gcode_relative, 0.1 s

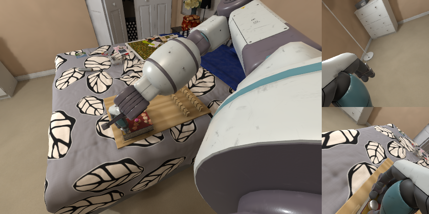R 547 -330 773, -3 -2 -100, 93 -36 -2, 25, tips 22 36 153, 34 80 154, 9 81 155. L 788 338 1074, 0 0 -100, -100 0 0, 119, tips 22 14 152, 30 -130 154, 6 -130 154. Base. Head -60 45. Camera 201 -71 1298, 35 -61 -71, -87 -50 0

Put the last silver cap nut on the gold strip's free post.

T1 G91 G1 X0.7 Y0.3 Z-0.2 A-0.2 B0.1 C7.6 S24.4
